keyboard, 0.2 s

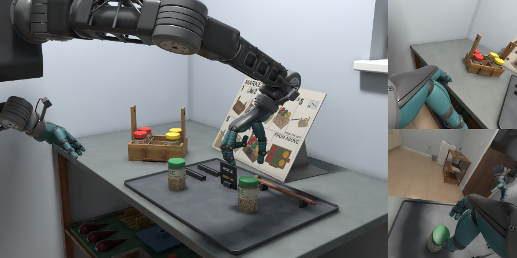R 132 335 995, 3 98 -18, -99 1 -15, 58, tips 15 10 125, 24 83 126, 7 83 125, -10 40 66. L -358 389 1220, 69 72 -4, 10 -15 -98, 96, tips 15 12 123, 21 -106 124, 4 -106 125, -13 -107 122. Base. Camera 474, 0 25 97, 100 0 0

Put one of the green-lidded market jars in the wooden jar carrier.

R> d3 f5 s5 e2 j1
